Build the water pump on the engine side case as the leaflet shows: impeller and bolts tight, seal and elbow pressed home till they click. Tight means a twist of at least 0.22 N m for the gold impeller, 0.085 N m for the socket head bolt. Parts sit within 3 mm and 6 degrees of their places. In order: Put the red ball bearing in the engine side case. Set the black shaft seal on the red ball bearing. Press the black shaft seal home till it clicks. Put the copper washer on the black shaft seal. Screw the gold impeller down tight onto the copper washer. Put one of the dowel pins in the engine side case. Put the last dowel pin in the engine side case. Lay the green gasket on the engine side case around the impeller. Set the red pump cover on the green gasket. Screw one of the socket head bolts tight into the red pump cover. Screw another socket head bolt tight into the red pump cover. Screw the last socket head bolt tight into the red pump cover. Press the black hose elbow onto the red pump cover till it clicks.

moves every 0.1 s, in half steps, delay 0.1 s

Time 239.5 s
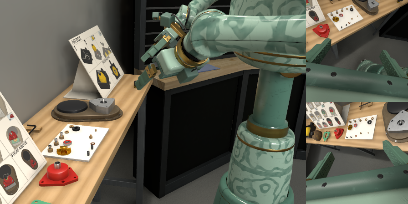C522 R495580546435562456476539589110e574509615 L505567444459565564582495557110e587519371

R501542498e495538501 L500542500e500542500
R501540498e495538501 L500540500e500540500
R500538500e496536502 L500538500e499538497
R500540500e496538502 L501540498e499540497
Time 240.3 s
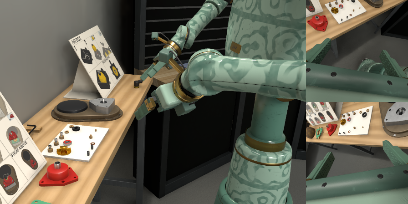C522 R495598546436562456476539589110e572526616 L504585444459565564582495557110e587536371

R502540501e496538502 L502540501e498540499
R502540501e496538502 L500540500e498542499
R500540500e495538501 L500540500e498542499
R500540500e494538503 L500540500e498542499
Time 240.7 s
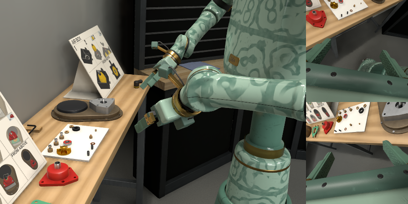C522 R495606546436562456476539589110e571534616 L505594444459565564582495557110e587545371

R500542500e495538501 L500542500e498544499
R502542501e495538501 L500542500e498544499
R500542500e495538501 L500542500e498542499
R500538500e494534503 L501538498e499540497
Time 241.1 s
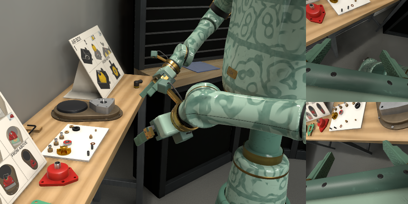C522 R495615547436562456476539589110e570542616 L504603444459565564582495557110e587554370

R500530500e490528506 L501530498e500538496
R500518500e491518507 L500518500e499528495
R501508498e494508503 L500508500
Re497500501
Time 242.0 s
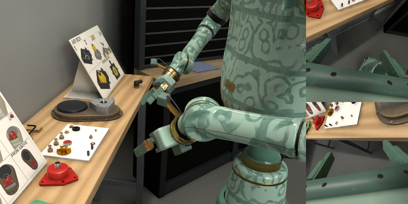C522 R495621546436562456476539589110e568546617 L504608444459565564582495557110e587559370

L499492506503500502500
L497480512509500505500
L496470519515500506500e499496495
L493458524520500509500e497492494
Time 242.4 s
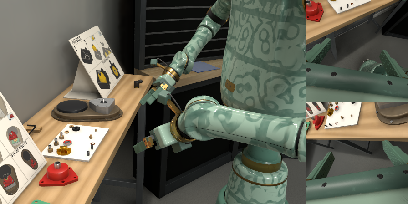C522 R495621546436562456476539589110e568546617 L504604447457560567582494557110e587559369

L491448527526498511500e497490494
L488440528530496513500e497490494
L485430526531494514500e498490492
L481422521534490513500e498488492
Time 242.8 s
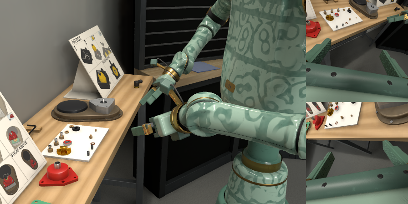C522 R495621546436562456476539589110e568546617 L501592452451542576581490557110e586557368

L478416515537484512500e499486490
L473416503537478512500e499486490
L468420491538472511500e500486488
L465426477535466507500e501484491
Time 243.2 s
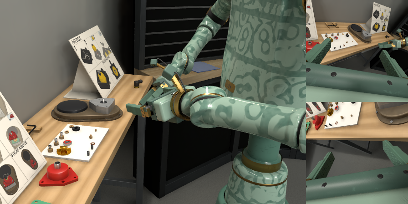C522 R495621546436562456476539589110e568546617 L496575453437517576573481565110e585553365

L461438463532462500500e501484491
L463452453528458496500e502486492
L464472442522454490500e502486489
L471494434515454483500e502484489
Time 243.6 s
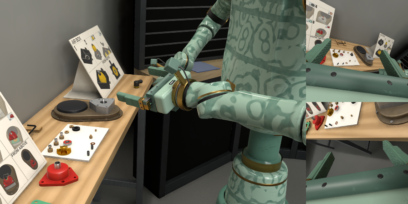C522 R495621546436562456476539589110e568546617 L488565443418506556551464578110e585550363

L478512427509452477500e502482489
L490532427501454470500e502482489
L504548426495456465500e502482489
L519558432491460460500e503484490
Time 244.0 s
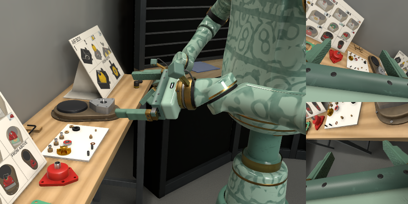C522 R495621546436562456476539589110e568546617 L486570428406522528515455588110e586546361

L533564436486466457500
L545568443483472453500
L556566447480478451500
L563560456479484453500
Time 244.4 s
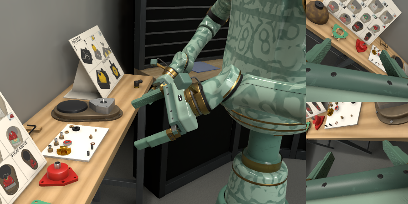C522 R495621546436562456476539589110e568546617 L495584416415553504483466592110e587542359

L566552462480488456500
L566546467480492458500
L562536474483496462500
L556528480484500468500
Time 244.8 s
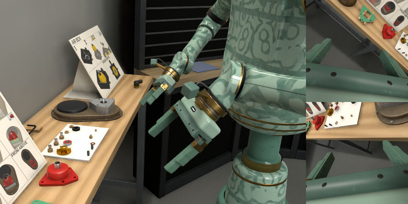C522 R495621546436562456476539589110e568546617 L508594409435575490470486594110e588539358

L551522484487500471500
L540516487490500478500
L528510491493502484500
L515506495496502491500
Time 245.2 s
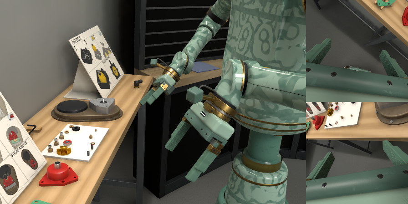C522 R495621546436562456476539589110e568546617 L517598406448584485469498595110e588538357

L505502499
hold
hold
B501499498
B503496491
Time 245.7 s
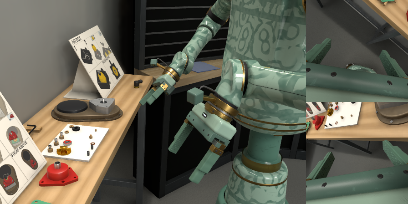C522 R495621547435562456476539589110e568546617 L517598406449585485470499595110e588538357

B507492480
B511487468
B514483457
B517478447
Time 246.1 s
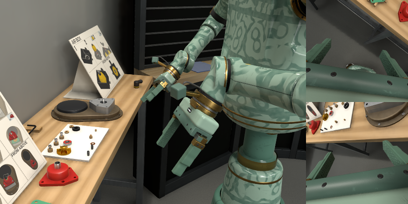C522 R495621559432562461484539591110e574546623 L505598416448585489478499598110e571538362

B520475438
B523472431
B525469425
B525467421
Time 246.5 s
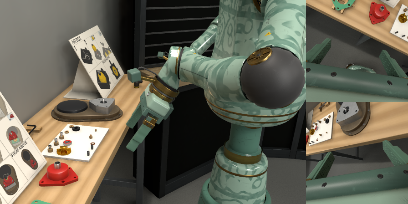C522 R499621586426562475502539592110e589546634 L481598444447585499498499600110e536538378

B526466418
B526466419
L503498499 B526466420
B525468424
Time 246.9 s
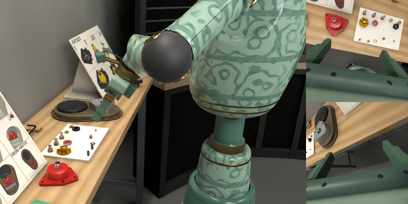C522 R511621617422562493524539589110e610546643 L460598484448585512521499598110e498538407

B523470428
B521473435
B519477443
B516480452
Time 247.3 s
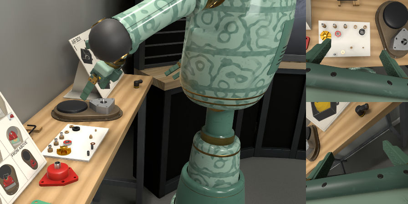C522 R526621640422562508540539583110e627546646 L451598519451585521539499592110e473538436

B513484462
B509489474
B505495486
hold
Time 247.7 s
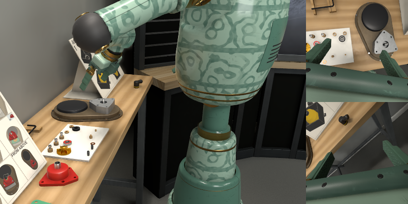C522 R534621649423562515547539579110e635546647 L449598535453585525547499588110e464538450

hold
hold
hold
hold
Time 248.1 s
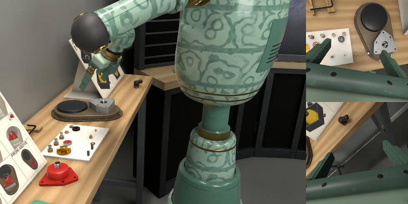C522 R534621649423562515547539579110e635546646 L449598535453585526547499588110e463538450

hold
hold
L494502471500500500460
L486504441499500497460
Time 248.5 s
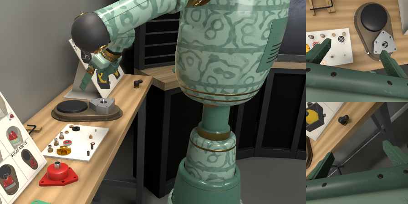C522 R534621649423562515547539579110e635546646 L448598532453585526547499588095e464537448

L480504416498500496460
L475506404498498496466
L474508399498498496500
L475510400498500496500
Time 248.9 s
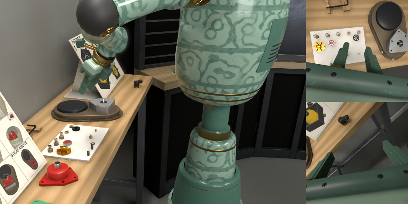C522 R534621649423562515547539579110e635546646 L444600513455586524546499589035e472522435

L477516405498500496500
L479522413498498496500
L484530440
L492532470
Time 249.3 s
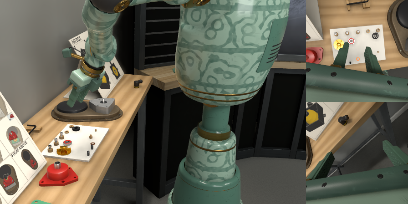C522 R534621649423562515547539579110e635546646 L440604496457588522546500589035e478511429

L499522490
hold
hold
hold
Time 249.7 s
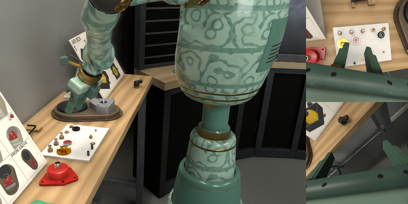C522 R534621649423562515547539579110e635546646 L440607495457588522546500589035e478512429

hold
hold
L499498502
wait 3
L490526506
L482556510
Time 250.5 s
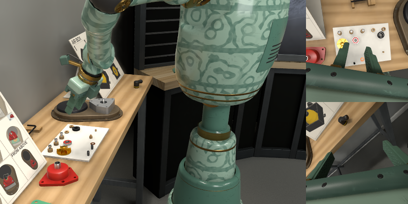C522 R534621649423562515547539579110e635546646 L439607495457588522546500589035e477514430

L480578514500502500500
L481582512
L489570507
L495548504500500500500
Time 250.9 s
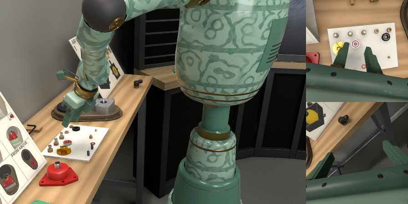C522 R534621649423562515547539579110e635546646 L435624498458588523547499589035e473526435

L500526500
hold
hold
hold
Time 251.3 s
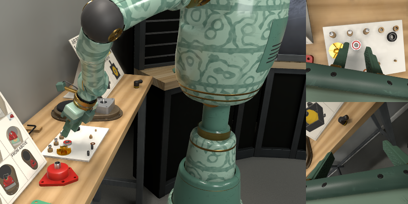C522 R534621649423562515547539579110e635546646 L435628498458588523546499589035e472529436

L490520506
L480540511
L481542509
L488532505
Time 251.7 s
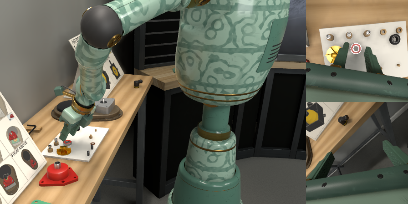C522 R534621649423562515547539579110e635546646 L432635500458588523547499589035e471534439

L497518501
hold
L500500500
hold
L500500500500500500464
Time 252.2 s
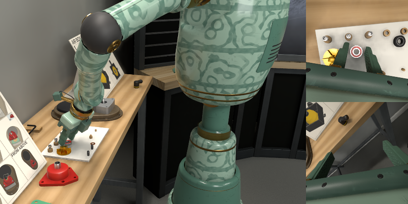C522 R534621649423562515547539579110e635546646 L431637500458588523546499589035e471536440

L500498500
hold
hold
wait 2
L500470500
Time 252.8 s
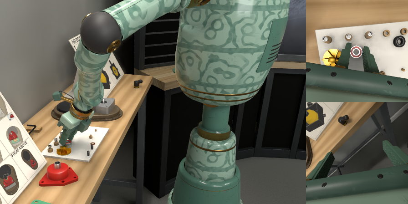C522 R534621649423562515547539579110e635546646 L431637500458588523546499589026e471536440

L501438503
L505416515500504500500
L511414532500506500500
L519430558500506500500
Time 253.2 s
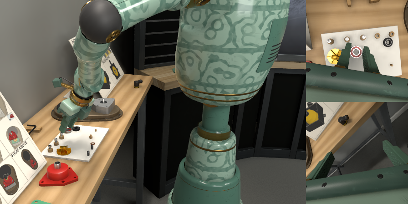C522 R534621649423562515547539579110e635546646 L432622503458588523548500588026e471527436

L526452582500506500500
L529474596500508500500
L529488601500508500500e470548552
L531494602500508500500
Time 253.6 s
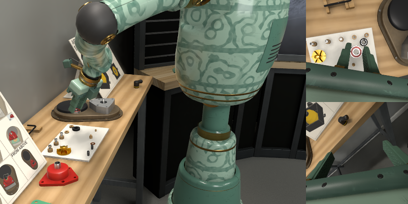C522 R534621649423562515547539579110e635546646 L438615521459588525553500585026e467534443

L531494602502506501500
L532496600502506501500
L531496602500506500500
L533496603500508500500
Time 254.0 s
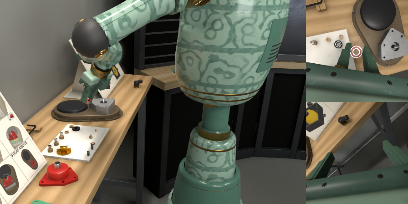C522 R534621649423562515547539579110e635546646 L444614543460587527556500583026e461545458

L532496600501508498500
L529498596500506500500
L529502589500506500500
L522508566
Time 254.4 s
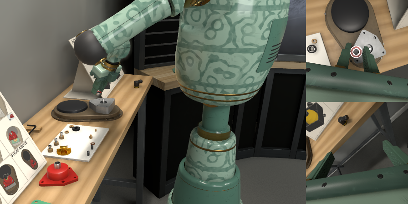C522 R534621649423562515547539579110e635546647 L450614563462588529560500580026e459554476

L513514540
L506510517
L502504504
hold
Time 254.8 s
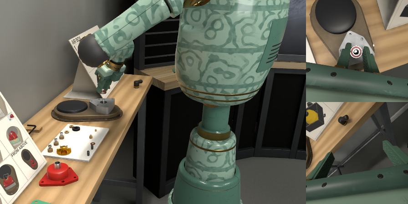C522 R534621649423562515547539579110e635546647 L451616568462588530561500579026e460556482

hold
hold
hold
L501500498
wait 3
L502516501
L502530504
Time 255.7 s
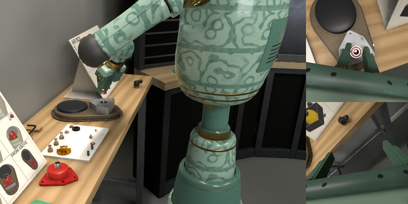C522 R534621649423562515547539579110e635546646 L451616568462588530561500579026e460557482

L501526503
hold
hold
hold
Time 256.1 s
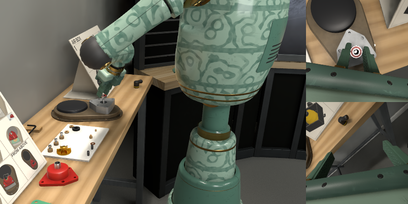C522 R534621649423562515547539579110e635546646 L452621569462588530561500579026e461558482

L501500498
L501502498
L500506500
L500510500
L500510500
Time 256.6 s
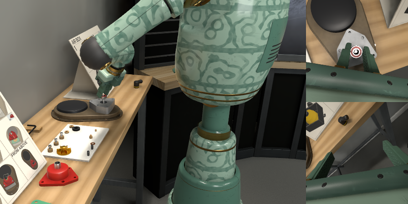C522 R534621649423562515547539579110e635546646 L452622569462588530561500579026e461558482

L501510498
L501512498
L500512500502500501500
L502510501
